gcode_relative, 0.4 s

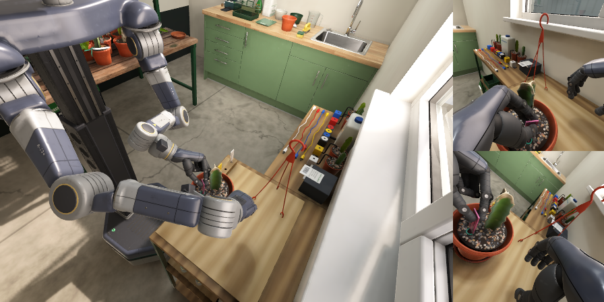R 629 -59 183, 1 0 -100, 5 100 0, 48, tips 15 15 124, 21 78 125, 4 79 125, -12 79 122, -28 81 110. L 488 -8 181, 62 -25 -74, -43 -90 -6, 0, tips 15 -37 124, 24 -51 126, 7 -53 125, -10 -42 58, -22 -41 53. Base. Camera 717 -338 769, -29 62 -73, 86 51 9

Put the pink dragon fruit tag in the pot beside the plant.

T1 G91 G1 X0.0 Y0.0 Z0.0 A0.0 B0.0 C0.0 S48.3
T2 G91 G1 X0.4 Y-0.2 Z-0.5 A0.0 B0.0 C0.0 S3.4
T2 M100 (thumb) -0.7 7.5 1.7
T2 M100 (index) 0.8 -5.2 1.1
T2 M100 (middle) 0.6 -4.6 1.3
